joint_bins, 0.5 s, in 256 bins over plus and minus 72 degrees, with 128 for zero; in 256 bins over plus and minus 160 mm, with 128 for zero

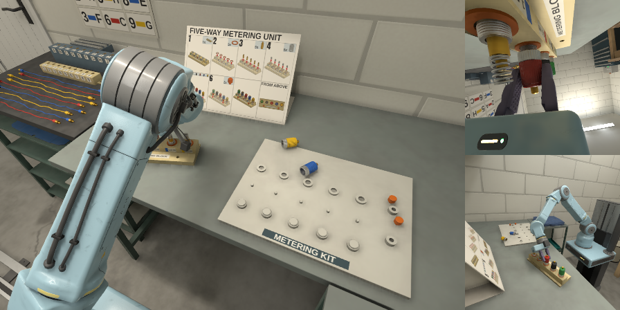R joints 15 44 33 98 17 56 -126, 569 203 80, -12 70 -70, -99 -17 0, 28. Torso joints 446. Base. Camera 118 -313 599, 63 33 -70, 42 -91 -5

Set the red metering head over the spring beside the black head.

128 128 128 129 128 127 128 70 128 128 128 128
